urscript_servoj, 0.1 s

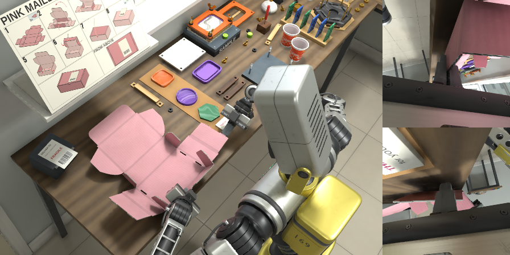R joints 22 57 -37 99 109 -67 101, 384 -186 42, -3 79 -62, -100 -4 0, 0. L joints 29 66 -66 139 38 -40 160, 317 95 68, 38 -62 -68, 89 6 45, 3. Torso joints 369. Base. Camera -56 622 1303, 35 -48 -80, -74 -67 8
servoj([0.3792, 0.9997, -0.6515, 1.7290, 1.9045, -1.1648, 1.7698]) # right
rq_move(255) # right
servoj([0.5013, 1.1565, -1.1489, 2.4322, 0.6583, -0.6902, 2.7877]) # left
rq_move(249) # left
set_torso([0.369])
set_base([0.000, 0.000, 0.0000])

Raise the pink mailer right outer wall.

servoj([0.3896, 0.9881, -0.6372, 1.7533, 1.9484, -1.1760, 1.8088]) # right
servoj([0.3779, 1.1625, -1.1508, 2.4146, 0.4730, -0.5996, 2.8312]) # left
rq_move(255) # left
